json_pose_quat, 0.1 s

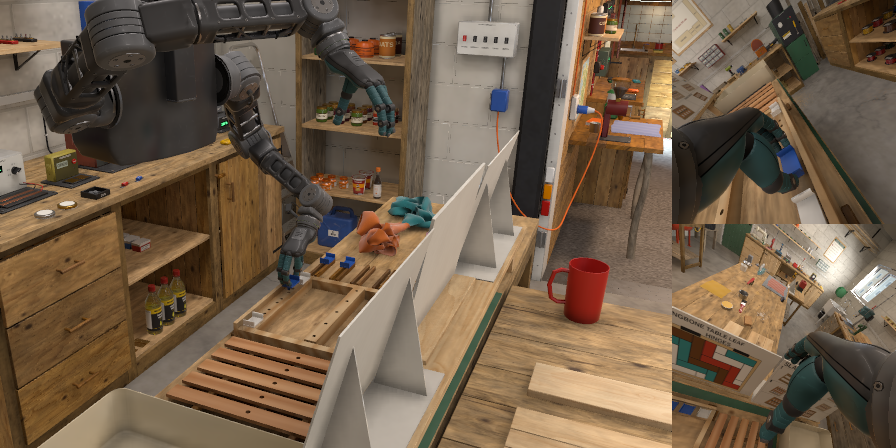R 592 9 590, 0 0 -100, 100 0 0, 96, tips 15 -12 123, 21 106 124, 4 106 125, -13 107 122. L 233 229 84, 2 -9 -100, -20 97 -9, 42, tips 15 -18 124, 24 -75 125, 6 -75 125, -10 -43 56. Base. Camera 1283 -1053 866, -54 76 -35, 81 58 2
{"right": {"position": [0.592, 0.009, 0.590], "rotation": [0.000, -0.707, -0.707, 0.000], "gripper": 0.096, "thumb": [0.015, -0.012, 0.123], "index": [0.021, 0.106, 0.124], "middle": [0.004, 0.106, 0.125], "ring": [-0.013, 0.107, 0.122]}, "left": {"position": [0.233, 0.229, 0.084], "rotation": [0.003, -0.102, 0.994, -0.047], "gripper": 0.042, "thumb": [0.015, -0.018, 0.124], "index": [0.024, -0.075, 0.125], "middle": [0.006, -0.075, 0.125], "ring": [-0.010, -0.043, 0.056]}, "base": [0.000, 0.000, 0.000]}

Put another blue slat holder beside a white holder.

{"left": {"position": [0.233, 0.228, 0.083], "rotation": [0.005, -0.104, 0.993, -0.048], "gripper": 0.027, "thumb": [0.017, -0.037, 0.120], "index": [0.023, -0.064, 0.123], "middle": [0.006, -0.065, 0.122], "ring": [-0.010, -0.042, 0.056]}}
